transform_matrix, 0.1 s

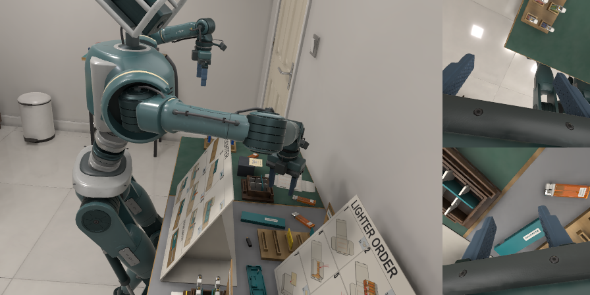R 497 -159 91, 6 6 -100, 71 -71 0, 59. L 298 366 281, 0 0 -100, 0 -100 0, 110. Base. Camera 49 -1046 708, 23 86 -46, 97 -20 11
right matrix: 0.705 0.707 0.060 0.497 0.705 -0.707 0.055 -0.159 0.082 0.004 -0.997 0.091; gripper: 0.059
left matrix: 1.000 0.000 0.000 0.298 0.000 -1.000 -0.001 0.366 0.000 0.001 -1.000 0.281; gripper: 0.110
base: 0.000 0.000 0.000

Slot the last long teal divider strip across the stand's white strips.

right matrix: 0.803 0.590 0.084 0.505 0.587 -0.807 0.056 -0.189 0.101 0.004 -0.995 0.092; gripper: 0.095
left matrix: 1.000 0.001 -0.001 0.298 0.001 -1.000 -0.001 0.366 -0.001 0.001 -1.000 0.281
